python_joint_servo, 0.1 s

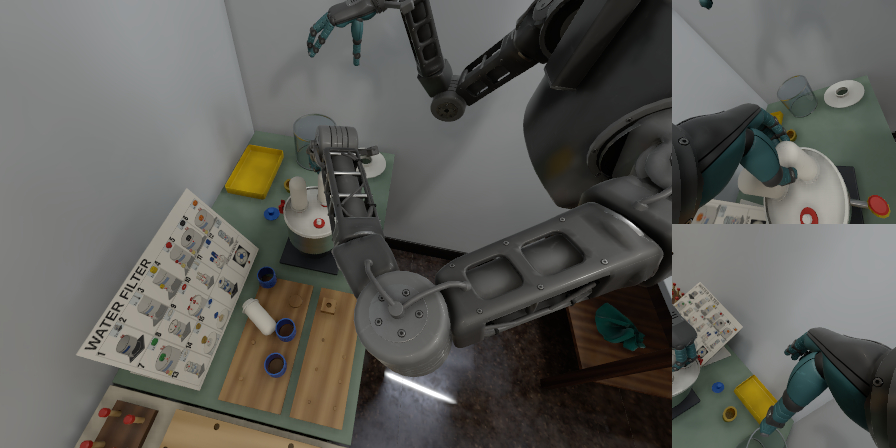R joints 20 17 5 131 33 -98 -3, 509 -244 1254, 24 9 -97, 91 33 25, 96, tips 15 -12 123, 21 106 124, 4 106 125, -13 107 122. L joints 66 34 -86 104 60 -50 13, 483 -17 1059, 0 1 -100, -48 87 1, 38, tips 15 -22 124, 23 -75 125, 6 -74 125, -10 -41 60. Torso joints 532. Base. Camera 374 519 1638, 8 -56 -82, -98 -19 3
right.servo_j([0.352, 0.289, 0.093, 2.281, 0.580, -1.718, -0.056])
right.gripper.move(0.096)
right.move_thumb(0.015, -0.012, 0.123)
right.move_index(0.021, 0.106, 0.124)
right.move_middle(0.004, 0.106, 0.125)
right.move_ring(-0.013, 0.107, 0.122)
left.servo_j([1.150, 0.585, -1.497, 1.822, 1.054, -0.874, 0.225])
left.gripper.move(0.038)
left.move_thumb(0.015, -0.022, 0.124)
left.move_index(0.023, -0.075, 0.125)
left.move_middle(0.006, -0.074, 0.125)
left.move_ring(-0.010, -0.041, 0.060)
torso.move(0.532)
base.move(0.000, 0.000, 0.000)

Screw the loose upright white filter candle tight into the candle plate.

right.servo_j([0.351, 0.289, 0.093, 2.282, 0.580, -1.718, -0.056])
left.servo_j([1.181, 0.558, -1.498, 1.697, 1.444, -0.867, -0.358])
left.gripper.move(0.023)
left.move_thumb(0.015, -0.030, 0.123)
left.move_index(0.023, -0.069, 0.124)
left.move_middle(0.006, -0.068, 0.124)
left.move_ring(-0.010, -0.042, 0.057)
